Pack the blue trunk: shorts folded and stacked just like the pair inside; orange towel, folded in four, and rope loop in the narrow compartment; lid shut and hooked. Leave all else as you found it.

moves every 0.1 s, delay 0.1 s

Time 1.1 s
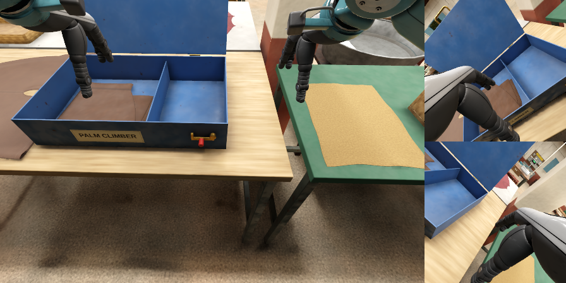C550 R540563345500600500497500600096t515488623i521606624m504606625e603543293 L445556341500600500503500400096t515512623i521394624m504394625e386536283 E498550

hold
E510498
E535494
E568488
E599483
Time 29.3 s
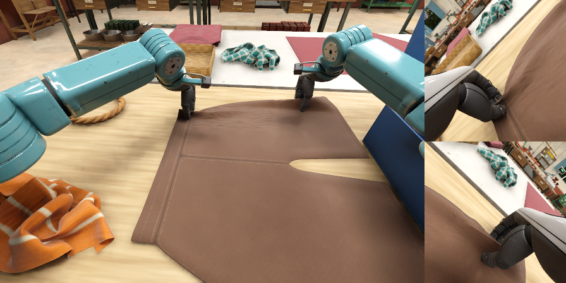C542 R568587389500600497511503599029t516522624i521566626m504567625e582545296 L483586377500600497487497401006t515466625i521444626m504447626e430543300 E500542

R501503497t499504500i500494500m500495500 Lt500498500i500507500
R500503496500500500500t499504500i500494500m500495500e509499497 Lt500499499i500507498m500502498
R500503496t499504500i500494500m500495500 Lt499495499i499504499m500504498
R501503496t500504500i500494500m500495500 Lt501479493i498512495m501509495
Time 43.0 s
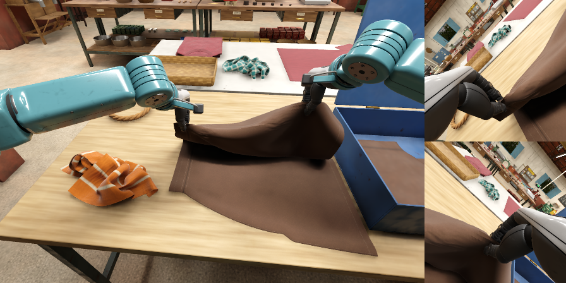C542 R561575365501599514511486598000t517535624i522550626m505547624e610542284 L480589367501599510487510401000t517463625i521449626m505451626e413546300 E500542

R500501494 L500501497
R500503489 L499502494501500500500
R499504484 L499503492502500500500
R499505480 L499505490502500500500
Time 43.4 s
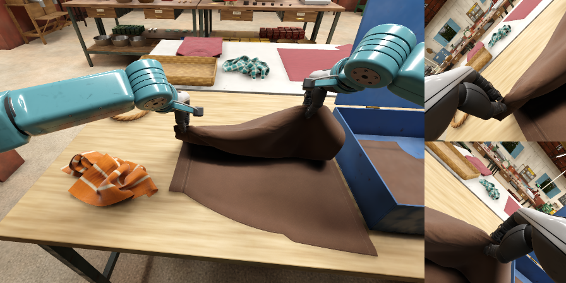C542 R561576362501599514511486598000t517535624i522550626m505547624e611543282 L479590366501599511487511402000t517463625i521449626m505452626e412546300 E500542

R500507478 L500506489502500499500
R500509477 L500507489502500499500m501515491
R499510477 L499507489502500500500
R499510478e509500489 L499507489502500500500
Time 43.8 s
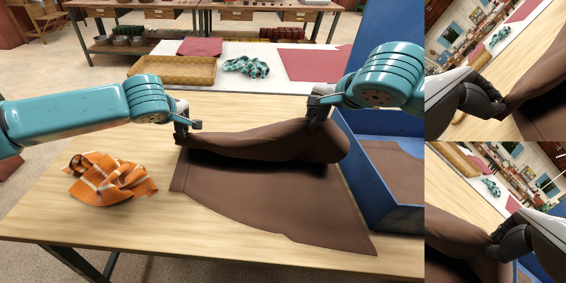C542 R560579353501599514511486598000t517535624i522550626m505547624e615544278 L479593361502599514487515402000t517463625i521449626m504453625e409548298 E500542

R499510478 L500508489502500500500
R500510479 L499508490502500500500
R500512479 L499509490502500500500
R500512481 L499509490502500500500
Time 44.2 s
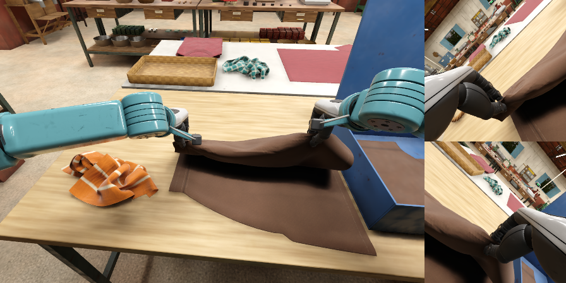C542 R560584344501599514511486598000t517535624i522550626m505547624e618546274 L479597357502598518487518402000t517463625i521449626m504453625e407551297 E500542

R499513481 L500509490502500500500
R499513482 L500508491503499499500
R499514482 L499509492503500499500
R500514483 L499510491503500500500
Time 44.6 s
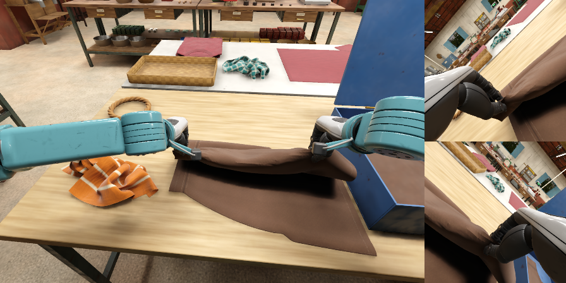C542 R560589336501599514511486598000t517535624i522550626m505547624e621548270 L479600353503598521488522403000t517463625i521449626m504454625e405554296 E500542

R500515483 L499510491503500500500e497504498
R500516484 L499510492503500500500
R499518484 L499510492503500500500
R499518484 L499511492503500500500
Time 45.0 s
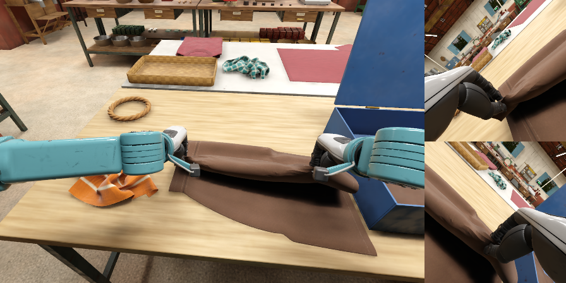C542 R559596329501599514511486598000t517535624i522550626m505547624e623550267 L478604350503597526487526404000t517463625i521449626m504454625e403556294 E500542

R500519484 L499511492503500499500
R500520486 L499512492503500499500
R499521486e501505496 L499512493503500500500
R499519488 L499511494503500500500
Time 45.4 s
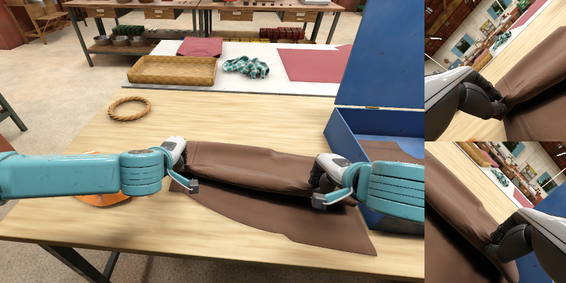C542 R559604323501599514511486598000t517535624i522550626m505547624e624554264 L478609347504595530488530405000t517463625i521449626m504454625e402560293 E500542

R500517489 L500509494503500500500
R501515492 L500508495
R500511494 L499506497502500500500
R500506497 L499504499
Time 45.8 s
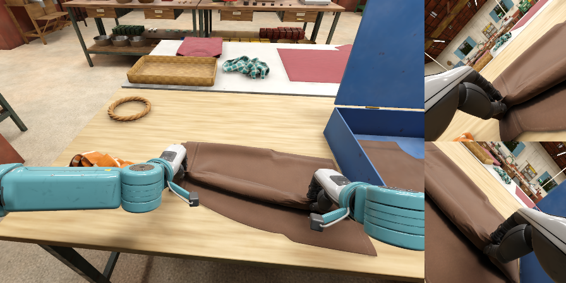C542 R559611319501599514511486598000t517535624i522550626m505547624e624556262 L478613345504594533488533407000t517463625i521449626m504454625e401564291 E500542

L499502499
hold
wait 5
R500499498499500500500t503539480i496472484m500491494 Lt503460478i497526485m502512492
R500499497498500500500t500521492i498491495m499506500 L500499498499499500500t500480491i499508496m500496499
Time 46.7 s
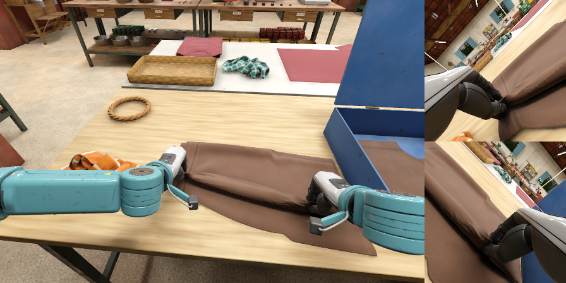C542 R559612318501599514511486598000t517535624i522550626m505547624e624557262 L478614344504594534487534407000t517463625i522449626m504454625e401565291 E500542

R500498497497500500500t498488501i500523503m499526503 L499498497498499500500t498513500i500479501m500477501
R500498498497500500500t498469500i500535500m499536502 L500498497498500500500t497533501i500463500m499459501
R500497498497500500500t498463500i500532499m500530501 L500498498t498539500i499465498m501462499
R500497498497500500500t499477499i500521497m500519499 L500497498499500500500t499525499i499479498m501479499
